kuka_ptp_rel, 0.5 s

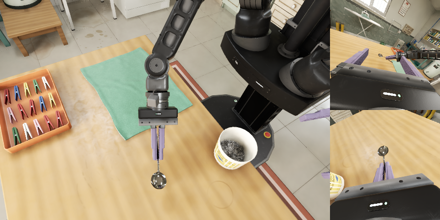R joints -18 56 -7 80 55 27 81, 672 118 75, 35 66 -67, 90 -43 4, 7. L joints 20 -23 -35 145 75 57 54, 411 331 283, 91 -38 -19, -33 -91 24, 110. Torso joints 524. Camera 799 304 659, -33 -45 -83, -86 51 6

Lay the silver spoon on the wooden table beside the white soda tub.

R: PTP_REL {A1 -2.73, A2 4.39, A3 3.15, A4 0.20, A5 -0.52, A6 4.61, A7 1.33}
R: GRIP(0.0)
L: PTP_REL {A1 -0.04, A2 0.10, A3 -0.05, A4 0.02, A5 0.08, A6 0.01, A7 -0.13}
